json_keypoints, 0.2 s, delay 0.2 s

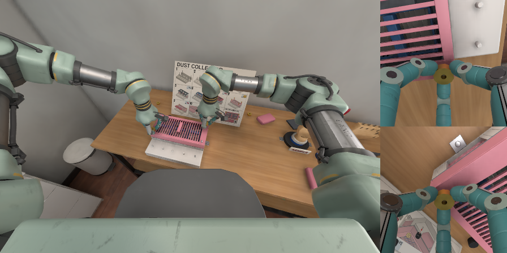R 501 -79 102, 0 0 -100, -14 99 0, 18, tips 0 -16 146, 15 9 145, -14 8 146. L 465 178 101, 0 0 -100, -99 -12 0, 17, tips 0 16 145, 14 -9 145, -15 -9 146. Base. Head 0 52. Camera 104 0 589, 61 0 -79, 0 -100 0
{"right": {"points": [500.7, -79.3, 222.1, 503.7, -98.0, 102.1, 498.5, -60.7, 102.1], "thumb": [0.0, -16.4, 146.2], "index": [15.1, 8.6, 145.4], "middle": [-14.4, 8.4, 146.0]}, "left": {"points": [465.1, 178.1, 221.4, 446.4, 175.8, 101.4, 483.4, 180.3, 101.4], "thumb": [0.0, 16.4, 145.5], "index": [14.0, -8.5, 145.1], "middle": [-14.8, -8.6, 145.6]}, "base": [0.0, 0.0, 0.000], "head": [-0.001, 0.905]}

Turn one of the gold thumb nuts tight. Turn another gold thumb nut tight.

{"right": {"points": [499.8, -78.9, 223.8, 489.3, -93.3, 103.8, 510.4, -64.2, 103.8], "thumb": [0.0, -18.0, 146.2], "index": [15.2, 9.2, 145.4], "middle": [-14.9, 8.1, 146.1]}, "left": {"points": [464.5, 178.6, 223.1, 455.0, 186.0, 103.0, 475.1, 170.9, 103.1], "thumb": [0.0, 16.7, 145.6], "index": [14.1, -9.1, 145.1], "middle": [-14.9, -9.1, 145.7]}, "base": [0.0, 0.2, 0.000]}
